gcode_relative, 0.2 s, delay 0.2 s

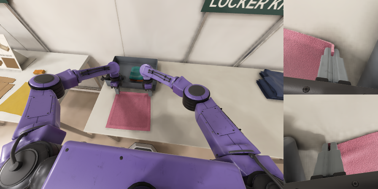R 535 -10 850, -24 -21 -95, -97 0 25, 3. L 525 251 849, -25 0 -97, 97 0 -25, 3. Base. Head 7 57. Camera 120 9 1485, 54 7 -84, 12 -99 0

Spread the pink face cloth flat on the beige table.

T1 G91 G1 X0.0 Y0.0 Z0.0 A0.0 B0.0 C0.0 S0.0
T2 G91 G1 X0.0 Y0.0 Z0.0 A0.0 B0.0 C0.0 S0.0
